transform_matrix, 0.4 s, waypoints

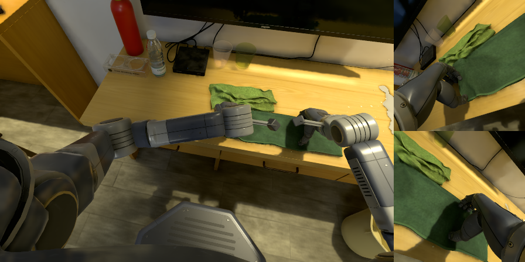R 501 -268 517, 1 1 -100, 100 -2 1, 73, tips 16 3 124, 21 90 125, 5 91 125, -13 91 122, -27 89 109. L 472 -20 517, 0 7 -100, -100 -9 0, 41, tips 16 -19 124, 21 -74 125, 4 -75 125, -12 -75 121, -27 -78 110. Camera 97 13 1104, 49 10 -86, 20 -98 0
right matrix: 0.016 1.000 0.011 0.501 1.000 -0.016 0.009 -0.268 0.010 0.010 -1.000 0.517; gripper: 0.073; thumb: 0.016 0.003 0.124; index: 0.021 0.090 0.125; middle: 0.005 0.091 0.125; ring: -0.013 0.091 0.122; little: -0.027 0.089 0.109
left matrix: 0.087 -0.996 -0.002 0.472 -0.994 -0.087 0.067 -0.020 -0.067 -0.004 -0.998 0.517; gripper: 0.041; thumb: 0.016 -0.019 0.124; index: 0.021 -0.074 0.125; middle: 0.004 -0.075 0.125; ring: -0.012 -0.075 0.121; little: -0.027 -0.078 0.110

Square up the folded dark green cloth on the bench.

right matrix: 0.018 1.000 0.005 0.500 1.000 -0.018 0.006 -0.268 0.007 0.004 -1.000 0.521; gripper: 0.071; thumb: 0.013 0.004 0.124; index: 0.021 0.090 0.126; middle: 0.004 0.090 0.125; ring: -0.013 0.092 0.122; little: -0.028 0.093 0.108
left matrix: 0.087 -0.996 -0.007 0.471 -0.994 -0.088 0.070 -0.021 -0.070 0.001 -0.998 0.521; gripper: 0.045; thumb: 0.018 -0.015 0.125; index: 0.020 -0.074 0.125
